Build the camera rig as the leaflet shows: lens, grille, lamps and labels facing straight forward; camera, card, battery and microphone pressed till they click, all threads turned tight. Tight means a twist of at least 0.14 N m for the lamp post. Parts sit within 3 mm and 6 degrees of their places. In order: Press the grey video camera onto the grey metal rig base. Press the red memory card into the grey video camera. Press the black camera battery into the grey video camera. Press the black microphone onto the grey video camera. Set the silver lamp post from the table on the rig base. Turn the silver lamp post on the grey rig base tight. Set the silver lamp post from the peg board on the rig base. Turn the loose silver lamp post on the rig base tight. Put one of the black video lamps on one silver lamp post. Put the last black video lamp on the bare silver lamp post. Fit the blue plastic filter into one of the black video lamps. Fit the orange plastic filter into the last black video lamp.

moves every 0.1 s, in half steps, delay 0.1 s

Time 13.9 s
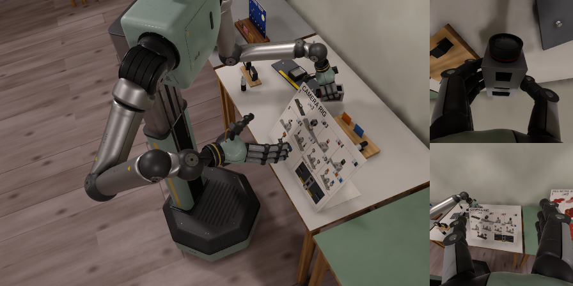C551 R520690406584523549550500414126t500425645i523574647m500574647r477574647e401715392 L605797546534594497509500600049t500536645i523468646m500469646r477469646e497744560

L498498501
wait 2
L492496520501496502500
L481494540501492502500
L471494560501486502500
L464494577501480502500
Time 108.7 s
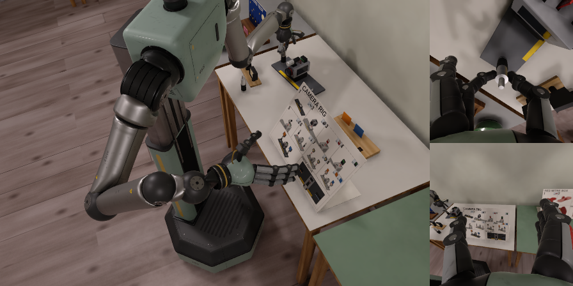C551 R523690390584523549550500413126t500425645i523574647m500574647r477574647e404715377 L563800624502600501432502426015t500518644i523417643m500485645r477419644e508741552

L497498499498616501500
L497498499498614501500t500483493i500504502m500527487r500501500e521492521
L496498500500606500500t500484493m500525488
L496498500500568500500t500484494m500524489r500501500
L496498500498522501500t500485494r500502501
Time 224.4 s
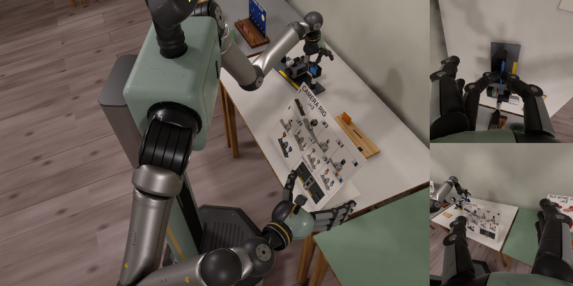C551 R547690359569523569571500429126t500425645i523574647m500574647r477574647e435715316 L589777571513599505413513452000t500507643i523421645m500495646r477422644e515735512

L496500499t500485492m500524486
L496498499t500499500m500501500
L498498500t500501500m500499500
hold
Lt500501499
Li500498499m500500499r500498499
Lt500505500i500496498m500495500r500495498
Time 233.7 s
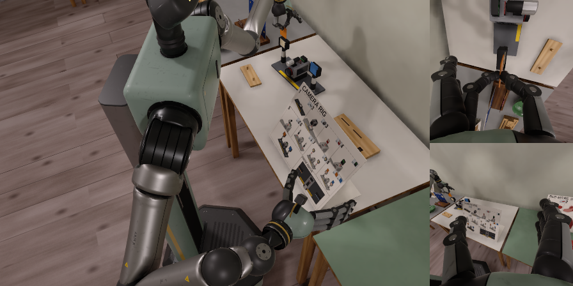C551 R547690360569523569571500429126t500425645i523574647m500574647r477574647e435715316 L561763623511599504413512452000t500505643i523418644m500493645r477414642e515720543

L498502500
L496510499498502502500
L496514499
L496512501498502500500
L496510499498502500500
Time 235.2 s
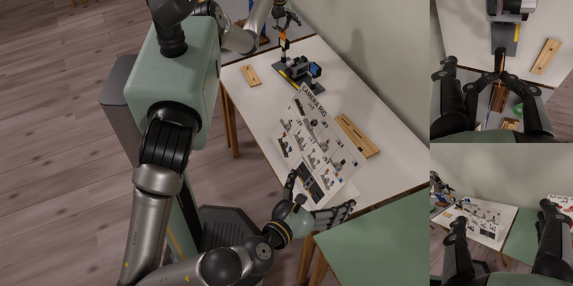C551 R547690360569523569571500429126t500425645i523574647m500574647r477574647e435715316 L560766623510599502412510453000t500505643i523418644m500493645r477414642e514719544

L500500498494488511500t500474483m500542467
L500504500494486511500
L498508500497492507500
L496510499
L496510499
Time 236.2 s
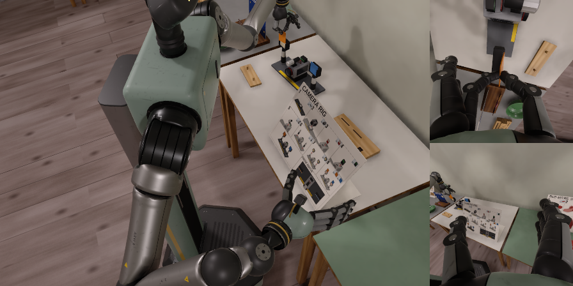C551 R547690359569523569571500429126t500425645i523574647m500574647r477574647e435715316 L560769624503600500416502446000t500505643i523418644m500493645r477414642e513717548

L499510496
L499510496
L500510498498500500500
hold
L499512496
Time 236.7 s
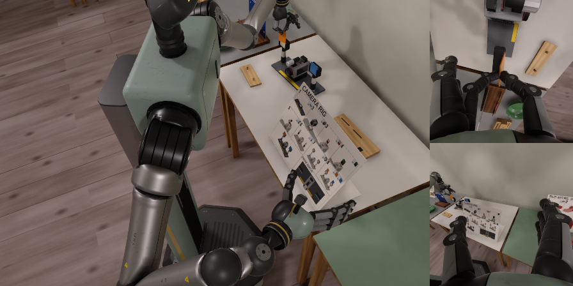C551 R547690359569523569571500429126t500425645i523574647m500574647r477574647e435715316 L560770624503600499416502446000t500505643i523418644m500492645r477414642e514716548

L497512496
L497510496500500498500
L499512496
L500512498
L500512498498502500500
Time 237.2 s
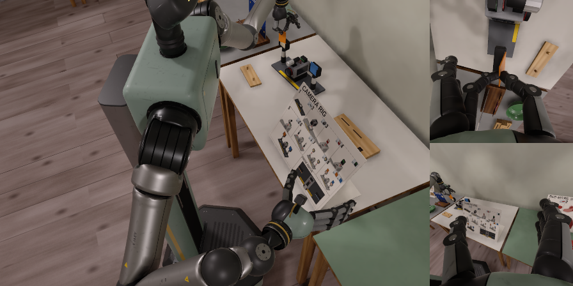C551 R547690359569523569571500429126t500425645i523574647m500574647r477574647e435715316 L560770624505600499416503446000t500505643i523418644m500492645r477414642e513716548

hold
L499510496
L497512496
L497510496
L499506496500500500500
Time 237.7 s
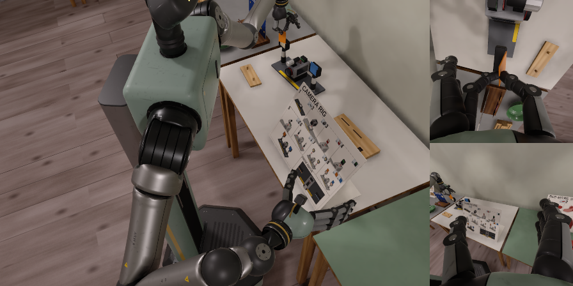C551 R547690359569523569571500429126t500425645i523574647m500574647r477574647e435715316 L560770625505600498416503446000t500505643i523418644m500492645r477414642e513715549

L499504496
hold
L498504498
hold
hold
Lt500473482m500541468
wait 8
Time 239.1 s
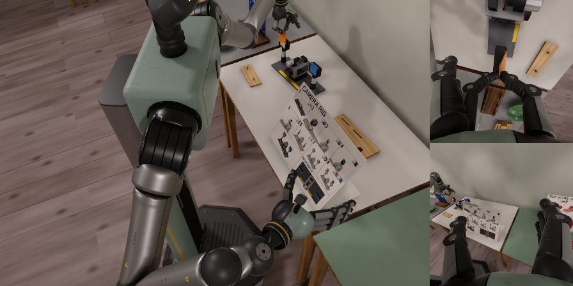C551 R547690360569523569571500429126t500425645i523574647m500574647r477574647e435715316 L560770625505600498416503446000t500504643i523418644m500492645r477414642e513715549

hold
hold
L499506496
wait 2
L497492496
L497480496
L499480496501502496500
L497484496505504493500
L495490495507506493500
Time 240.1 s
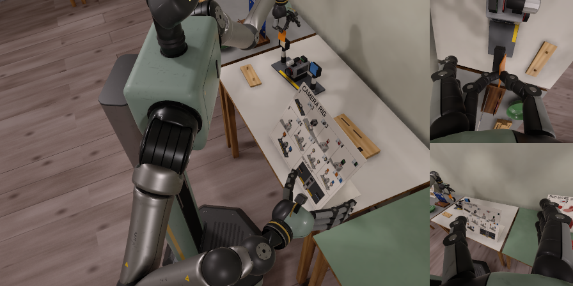C551 R547690360569523569571500429126t500425645i523574647m500574647r477574647e435715316 L560767624507600499415505447000t500505643i523418644m500492645r477414642e514717547

L494494491507506493500
L496496491508506490500
L497498493508506490500
L497498493506504491500
L495500493506504491500
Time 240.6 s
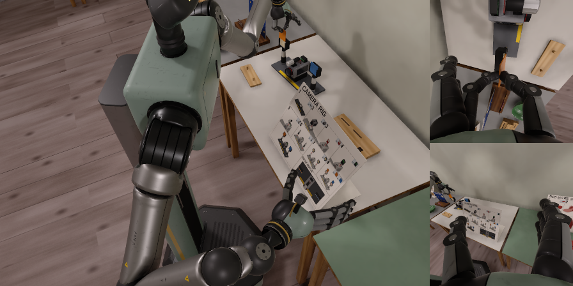C551 R547690360569523569571500429126t500425645i523574647m500574647r477574647e435715316 L560766623515599505413516452000t500505643i523418644m500492645r477414642e513723540

L495500493507506493500
L497498494507506493500
L497498494
hold
hold
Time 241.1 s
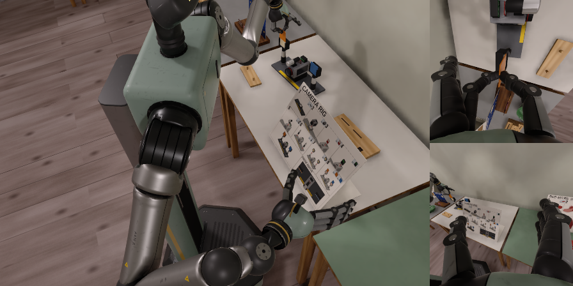C551 R547690360569523569571500429126t500425645i523574647m500574647r477574647e435715316 L560766621521597509413523456000t500505643i523418644m500492645r477414642e513725537

L498498500
hold
hold
L499498504500498500500
L500496508498496500500
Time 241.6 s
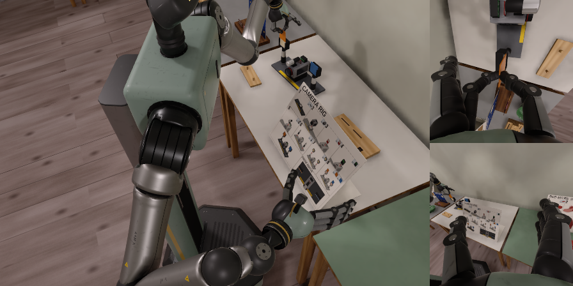C551 R547690360569523569571500429126t500425645i523574647m500574647r477574647e435715316 L560766622521597509413523456000t500505643i523418644m500492645r477414642e513725537

L499496506498496500500
L498498502
hold
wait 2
L496500499
L496502499498498500500
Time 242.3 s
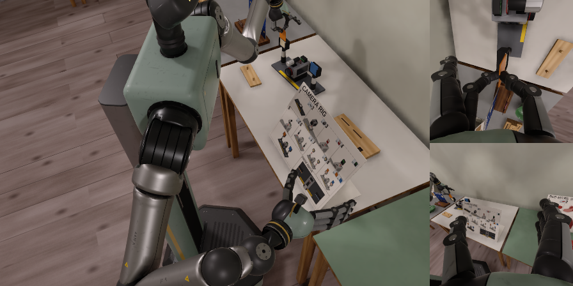C551 R547690360569523569571500429126t500425645i523574647m500574647r477574647e435715316 L560766623521597509414522454000t500505643i523418644m500492645r477414642e513724538

L498506498
L498508500
L498510498
L498510498
L500512498
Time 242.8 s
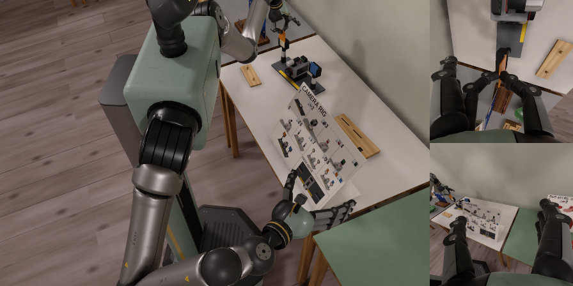C551 R547690359569523569571500429126t500425645i523574647m500574647r477574647e435715316 L559768623520598508414522453000t500504643i523418644m500492645r477414642e512724539

L500512498
hold
hold
L498514500
L498514498
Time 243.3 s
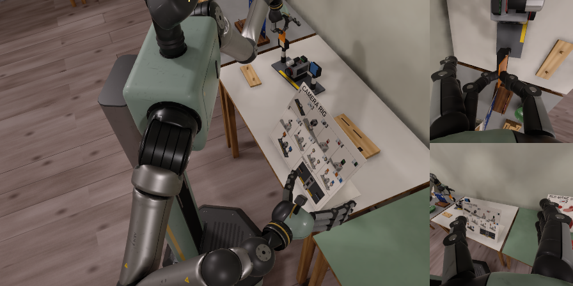C551 R547690359569522569571500429126t500425645i523574647m500574647r477574647e435715316 L560768623520598509414522453000t500504642i523418644m500492645r477414642e512724539

hold
L498512498
hold
L500514498
hold
hold
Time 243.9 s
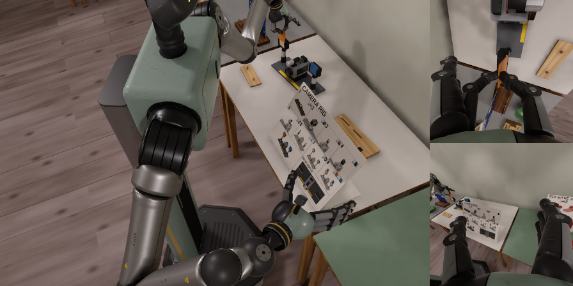C551 R547690359569522569571500429126t500425645i523574647m500574647r477574647e435715316 L560768623521597509414522453000t500504642i523418644m500492645r477414642e512724539

hold
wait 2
L498514498500500500500
hold
hold
L498510498
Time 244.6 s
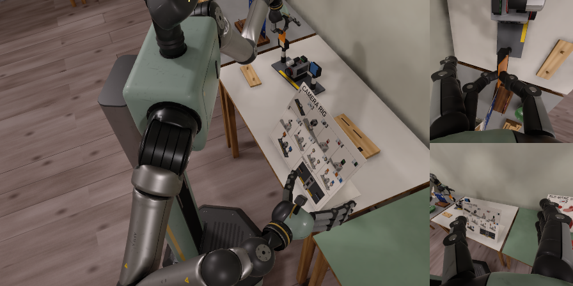C551 R547690359569522569571500429126t500425645i523574647m500574647r477574647e435715316 L560768623521597510414523453000t500504642i523418644m500492645r477414642e512725538

L498508498
L498506498
hold
hold
hold
hold
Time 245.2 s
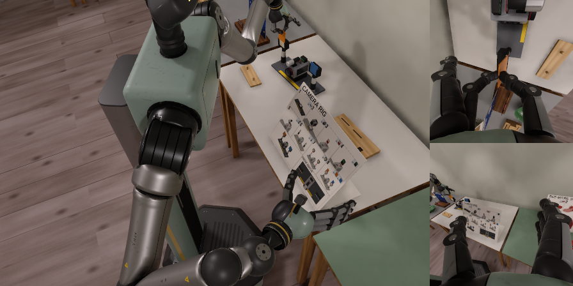C551 R547690359569523569571500429126t500425645i523574647m500574647r477574647e435715316 L560768623521597509414522453000t500504642i523418644m500492645r477414642e512725538

L498504500
hold
L498506498
hold
L498504498
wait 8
L498496498500500498500
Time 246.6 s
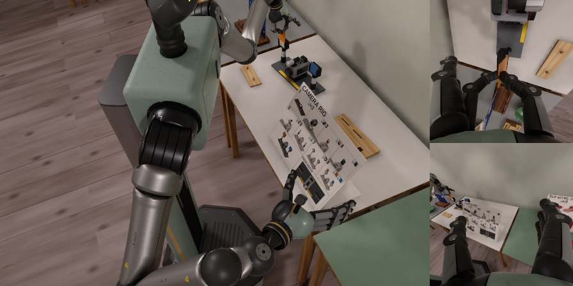C551 R547690359569523569571500429126t500425645i523574647m500574647r477574647e435715316 L560768623521597509414522453000t500504642i523418644m500492645r477414642e512725538

L498490498501500496500
L496490499504502491500
L493494497506502489500
L493498497506500489500
L493498497504500491500
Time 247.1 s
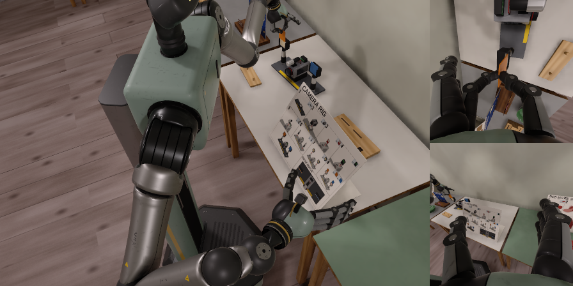C551 R547690360569523569571500429126t500425645i523574647m500574647r477574647e435715316 L559767622527595512416530455000t500504643i523418644m500492645r477414642e513726535

hold
L498498500502500498500
hold
hold
L504496501497502505500
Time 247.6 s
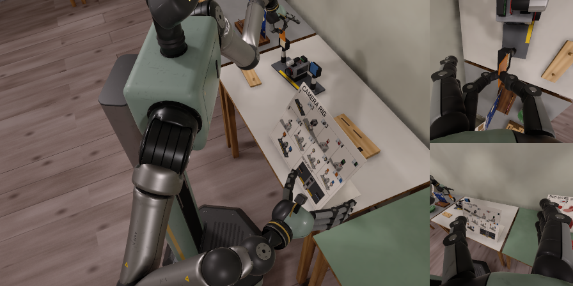C551 R547690360569523569571500429126t500425645i523574647m500574647r477574647e435715316 L559767622530594514417533456000t500504643i523418644m500492645r477414642e513728533

L509494502495502507500
L505494503
L500498500500500502500
hold
hold
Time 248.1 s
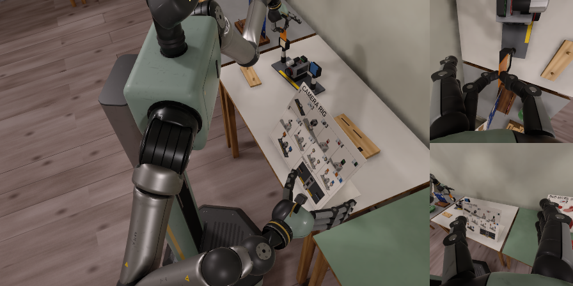C551 R547690360569523569571500429126t500425645i523574647m500574647r477574647e435715316 L560767623527596512415529456000t500504643i523418644m500492645r477414642e513726535

L498498498502498502500
L497500496507494503500
L497502494507494503500
L497500496504496501500
hold
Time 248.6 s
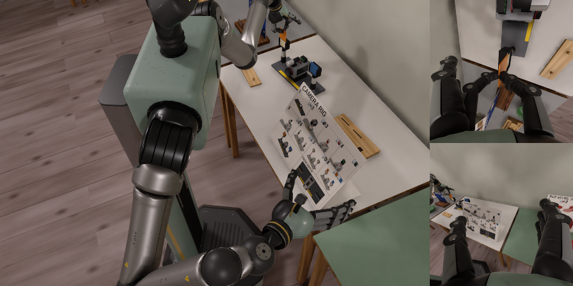C551 R547690360569523569571500429126t500425645i523574647m500574647r477574647e435715316 L560767622524596517416529454000t500504643i523418644m500492645r477414642e511728534

L498498498502500500500
hold
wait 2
L500500500
L500504500
L498508500
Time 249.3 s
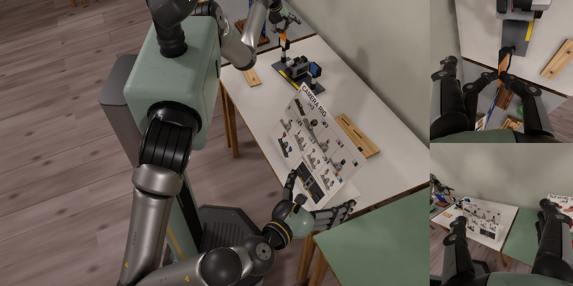C551 R547690360569523569571500429126t500425645i523574647m500574647r477574647e435715316 L560767622524595517416530454000t500504643i523418644m500492645r477414642e510728534

L498508500
L498510500
L498510498
L498510498
L498510498
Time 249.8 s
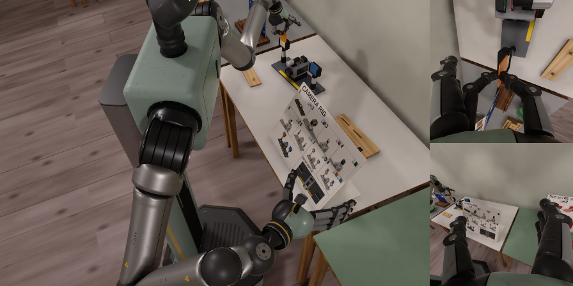C551 R547690360569523569571500429126t500425645i523574647m500574647r477574647e435715316 L560770623524595517416530454000t500504643i523418644m500492645r477414642e509729534

L498510500
L498512500
L498510498
L498510498
L498510498
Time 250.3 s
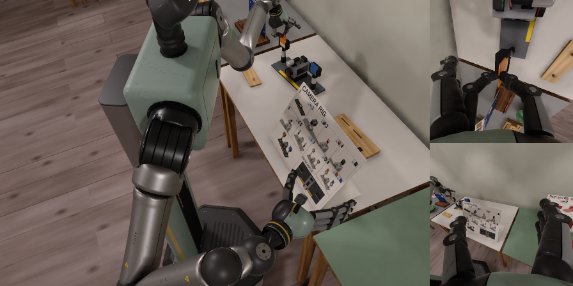C551 R547690360569523569571500429126t500425645i523574647m500574647r477574647e435715316 L560774623524595517416530454000t500504643i523418644m500492645r477414642e508729534

L498510500
L498510498
L496510501
L498510500
L498510500500500500500
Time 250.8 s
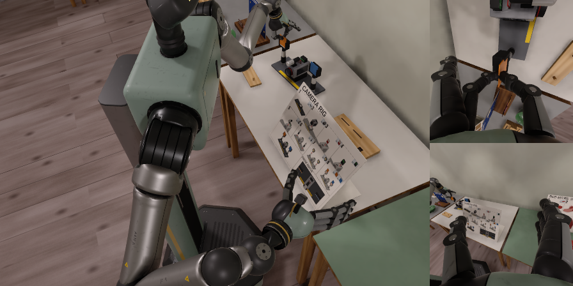C551 R547690360569523569571500429126t500425645i523574647m500574647r477574647e435715316 L560777623524595517416530454000t500504643i523418644m500492645r477414642e507730534

L498510498
L498510498
L498512498
L498512498
hold
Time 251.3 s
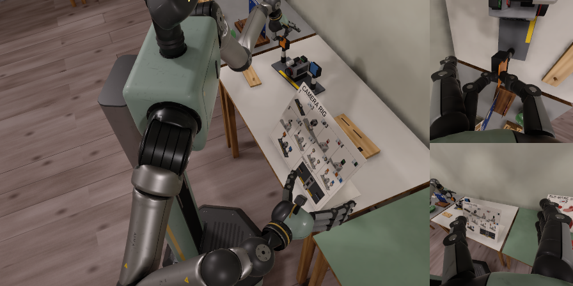C551 R547690359569522569571500429126t500425645i523574647m500574647r477574647e435715316 L560778623525595518417530454000t500504642i523418644m500492645r477414642e506730534

hold
hold
L498508498
L498506498
L498504500
hold
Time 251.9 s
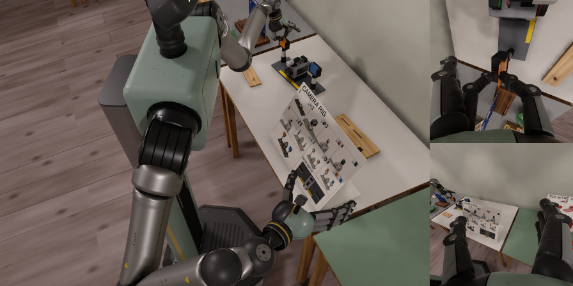C551 R547690359569523569571500429126t500425645i523574647m500574647r477574647e435715316 L560778623525595518417530454000t500504643i523418644m500492645r477414642e506730534

L498504498
hold
hold
L498500500500500500500
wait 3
L498498500
hold
hold
Lt500474482m500541468
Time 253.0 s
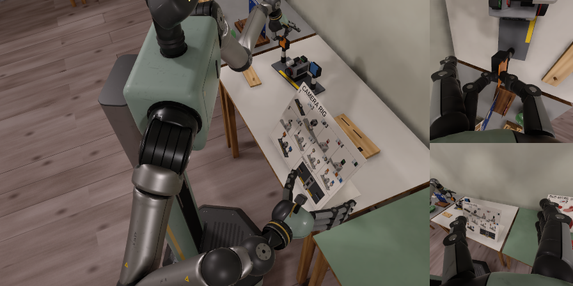C551 R547690360569523569571500429126t500425645i523574647m500574647r477574647e435715316 L560778623524595518417530454000t500504643i523418644m500492645r477414642e506730534

Lt500476483m500539470
Lt500489493m500520489
Lt500502500m500498501
Lt500503500m500497501
hold
Lm500499500
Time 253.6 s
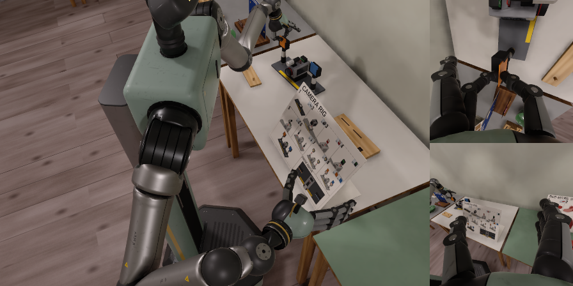C551 R547690360569523569571500429126t500425645i523574647m500574647r477574647e435715316 L560778623524595518417530454000t500507643i523418644m500489646r477414642e506730534

Lt500501500m500499500
Lt500506500i500497499m500495499r500498499
Lt500511501i500489493m500491500r500491494
Lt500515501i500489493m500488500
Lt500516502m500488501r500488491
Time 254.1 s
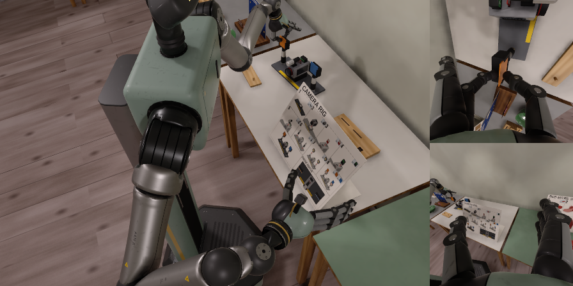C551 R547690360569523569571500429126t500425645i523574647m500574647r477574647e435715316 L560778623524595518417530454013t500514643i523412641m500483646r477409639e506730534

Lt500515501i500486489m500488500
Lt500514501i500488490m500489500r500493494
Lt500513500m500488500
Lt500511500i500494494m500490500r500496497
Lt500508500i500496496m500494500
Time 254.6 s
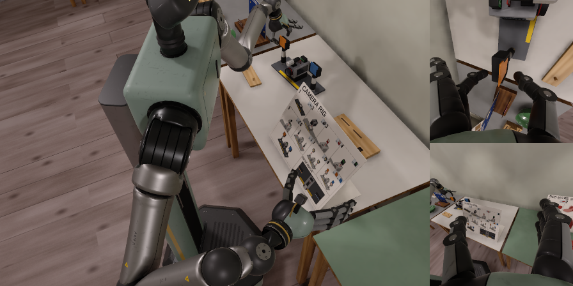C551 R547690360569523569571500429126t500425645i523574647m500574647r477574647e435715316 L560778623524595518417530454053t500535645i523402633m500464647r477400631e506730534

hold
hold
hold
L498492498
L498482498i500496496
L497466494502500502500
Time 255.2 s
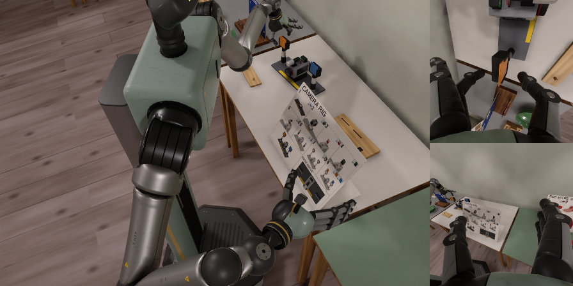C551 R547690360569523569571500429126t500425645i523574647m500574647r477574647e435715316 L560777623524595518417530454059t500539645i523403634m500462646r477397629e507730534

L498450488507498503500
L494440469511498502500
L487438445513498504500i500496497
L483440436513498504500
L482442438509498504500
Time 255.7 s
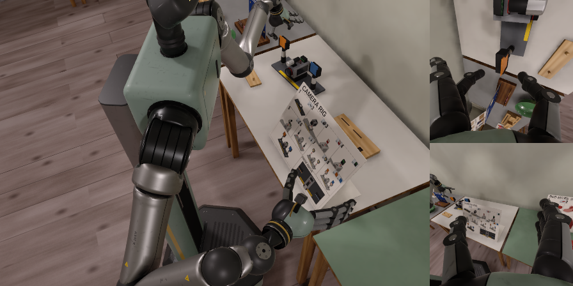C551 R547690360569523569571500429126t500425645i523574647m500574647r477574647e435715316 L559763615522594526416532455059t500539645i523402633m500462646r477397629e506735523

L483454452507498503500i500496496
L486472470
L489488488i500496497
L493496497i500498498
Li500496496
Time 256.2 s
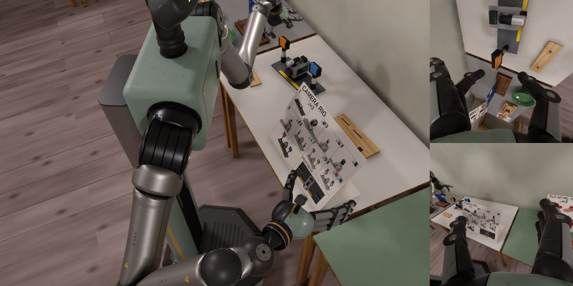C551 R547690359569523569571500429126t500425645i523574647m500574647r477574647e435715316 L556755606520593531417533456059t500539645i523399631m500462646r477397629e506737517

Li500498498
hold
hold
hold
L500498502
hold
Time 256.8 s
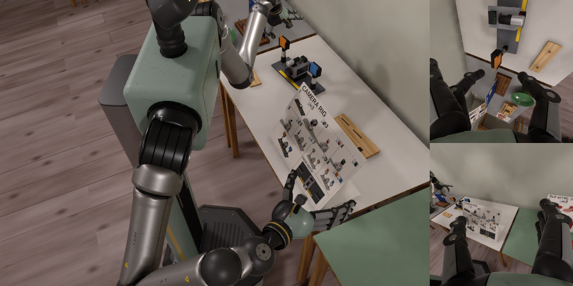C551 R547690359569523569571500429126t500425645i523574647m500574647r477574647e435715316 L555755606520593530416532456059t500539645i523397629m500462646r477397629e506737518

L498500500
hold
hold
hold
hold
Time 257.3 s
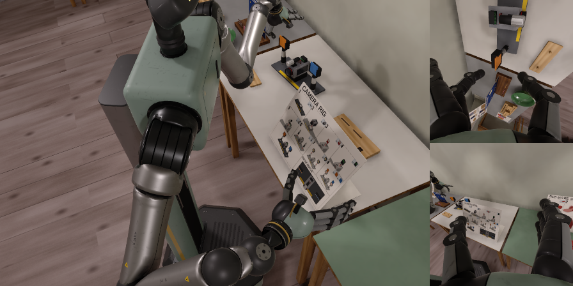C551 R547690359569523569571500429126t500425645i523574647m500574647r477574647e435715316 L556755606520593530416533456059t500539645i523397629m500462646r477397629e506737518

hold
hold
hold
hold
hold
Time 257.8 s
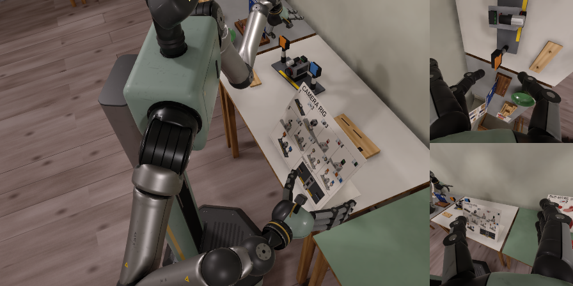C551 R547690360569523569571500429126t500425645i523574647m500574647r477574647e435715316 L556755606520593530416533456059t500539645i523397629m500462646r477397629e506737518

L498498500
done
